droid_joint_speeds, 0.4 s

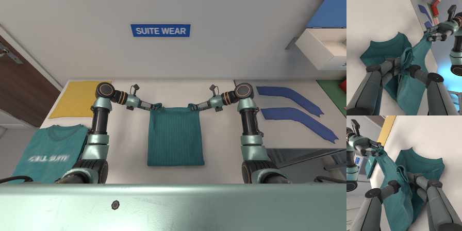R joints 16 11 92 66 -96 73, 512 -109 921, 6 82 -57, 52 -52 -68, 1, tips 0 -8 143, 12 9 145, -12 12 146. L joints 17 9 92 64 -97 73, 514 96 922, 6 -82 -57, -53 -51 68, 1, tips 0 8 143, 12 -8 145, -12 -10 146. Torso joints 733. Base. Head 0 58. Camera 123 0 1480, 53 0 -85, 0 -100 0

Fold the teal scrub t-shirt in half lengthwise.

[0.14, -0.06, -0.42, -0.07, 0.04, 0.19, 1.00, 0.000, 0.000, 0.000, 0.000, 0.000, 0.000, 0.000, 0.000, 0.000, 0.15, -0.04, -0.45, -0.04, 0.04, 0.18, 1.00, 0.000, 0.000, 0.000, 0.000, 0.003, 0.000, 0.000, 0.000, 0.000, 0.000, 0.000, 0.000, 0.000, 0.00, 0.00]
